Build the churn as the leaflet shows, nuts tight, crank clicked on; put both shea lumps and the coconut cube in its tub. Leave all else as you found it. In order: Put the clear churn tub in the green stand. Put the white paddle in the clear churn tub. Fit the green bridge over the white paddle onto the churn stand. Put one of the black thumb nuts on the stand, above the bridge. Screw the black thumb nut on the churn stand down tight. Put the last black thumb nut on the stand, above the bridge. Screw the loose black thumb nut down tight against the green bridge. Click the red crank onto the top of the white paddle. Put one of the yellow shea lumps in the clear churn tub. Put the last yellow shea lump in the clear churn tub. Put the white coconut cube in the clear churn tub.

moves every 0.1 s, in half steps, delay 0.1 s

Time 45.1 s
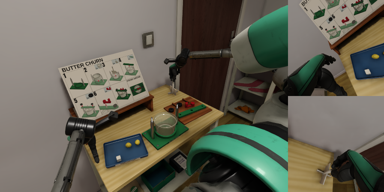C530 R540621501499600500474500596004t515536625i524555625m506556625r490540564l479539558e613560424 L438616354499600500560500420096t515512623i521394624m504394625r487393622l472396602e467570250

Rt500506498r500500497l500500498
R500492496r500500497l500500498
R497480488
R494464473501508498500r500501498l500501498
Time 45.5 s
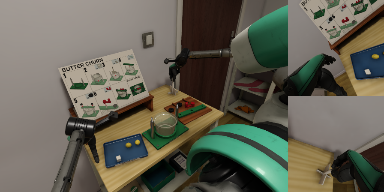C530 R539619500499600500474500596004t516537624i524555625m506556626r490540561l479539555e614559424 L438616354499600500560500420096t515512623i521394624m504394625r487393622l472396602e467570250

R489448454501518498500
R484440436500526500500
R480436424500530500500
R478436419501532498500
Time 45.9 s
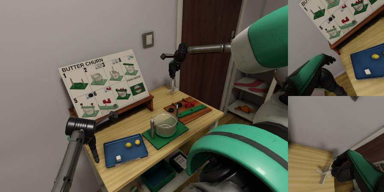C530 R536607487499600501491499600004t516537624i524555625m506556626r490541560l478540554e615551423 L438616354499600500560500420096t515512623i521394624m504394625r487393622l472396602e467570250

R477436416501532498500
R476440414500534500500
R475442411500534500500
R474446408501532498500
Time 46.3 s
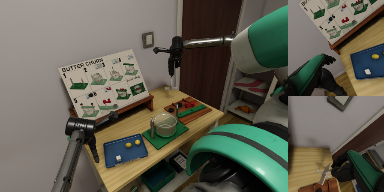C530 R530593466499600502518498598004t516537624i524555625m506556626r490541560l478540554e610543421 L438616354499600500560500420096t515512623i521394624m504394625r487393622l472396602e467570250

R475450407499532497500
R476452405499534497500
R474456404500534500500e445462470
R473462401500534500500t499505498m500496498r500501499e443446456
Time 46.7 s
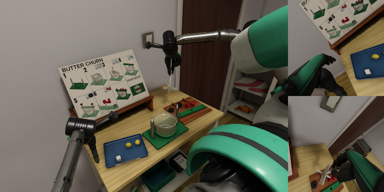C530 R525584449500600502539498592004t516537624i524555625m506556626r490541560l478540554e601536416 L438616354499600500559500420096t515512623i521394624m504394625r487393622l472396602e467570250

R473468399499534497500e442438443
R474480398499534497500e438450441
R472490397500532500500e441472451
R472506399500532500500e442482451
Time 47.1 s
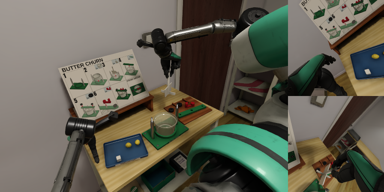C530 R520579427501600503560497580004t515536624i524554625m506556625r490542559l478540554e589526404 L438616354499600500560500420096t515512623i521394624m504394625r487393622l472396602e467570250

R474526402498534499500e441496455
R476550414500534500500e442516469
R481572429500532500500e447544491
R485582448500530500500e456568512
